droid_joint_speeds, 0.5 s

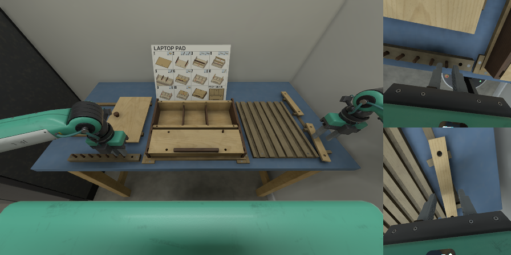R joints 111 91 -116 104 -91 85 25, 448 -583 36, 0 0 -100, -20 -98 0, 46. L joints 82 72 -88 141 -96 88 69, 367 285 42, 0 0 -100, 0 -100 0, 21. Torso joints 589. Base. Head 0 52. Camera 129 -1 508, 62 0 -79, 0 -100 0

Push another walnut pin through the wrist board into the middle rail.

[0.00, 0.00, 0.00, 0.00, 0.00, 0.00, 0.00, 0.58, -0.04, 0.00, -0.02, -0.01, -0.06, -0.03, -0.01, 1.00, 0.000, 0.000, 0.000, 0.000, 0.00, 0.00]
